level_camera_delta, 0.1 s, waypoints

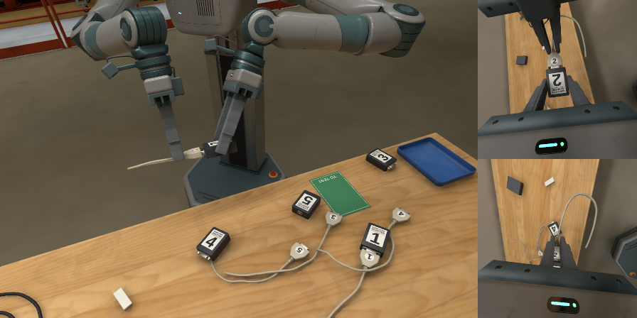R -163 417 508, 12 92 -38, -25 40 88, 12. L -73 419 533, -39 79 -48, -25 40 88, 49. Camera 645, -5 65 75, 100 7 0

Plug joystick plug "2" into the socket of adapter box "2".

R502501500500499499524 L500501500500501501490
